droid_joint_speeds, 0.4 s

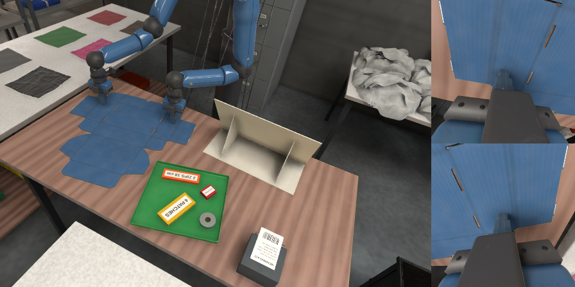R joints -15 28 56 0 -83 -28, 573 -82 15, 0 0 -100, 69 -72 1, 0. L joints -8 -17 110 0 -93 52, 324 179 15, 1 0 -100, 69 -72 1, 0. Torso joints 730. Base. Camera 760 1061 863, -45 -55 -70, -84 52 12

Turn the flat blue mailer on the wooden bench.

[0.05, -0.18, 0.30, 0.00, -0.12, 0.18, 1.00, 0.06, 0.06, -0.04, 0.00, -0.02, -0.29, 1.00, -0.002, 0.000, 0.000, 0.000]
